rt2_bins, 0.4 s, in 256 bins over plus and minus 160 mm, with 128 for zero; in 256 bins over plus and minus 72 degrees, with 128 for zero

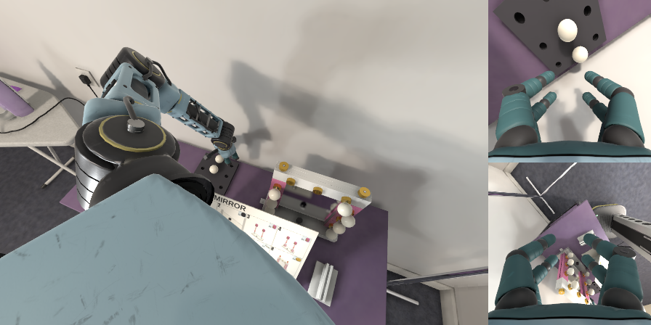R 464 -260 1183, 0 0 -100, -100 9 0, 39, tips 18 -27 131, 19 28 131, -19 27 131, -19 -27 131. L 361 521 884, 18 29 -94, 1 95 30, 42, tips 19 29 131, 19 -29 131, -19 -29 131, -19 29 131. Base. Head 52 56. Camera 97 57 1604, 34 44 -83, 79 -61 0

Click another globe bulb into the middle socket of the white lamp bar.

0 128 128 128 128 128 128 167 128 128 128 128 128 128 128 128 128 128 128 128 125 153 110 117 106 165 159 128 128 128 128 128 128 128 128 128 128 128 128 128 128 128 128 128
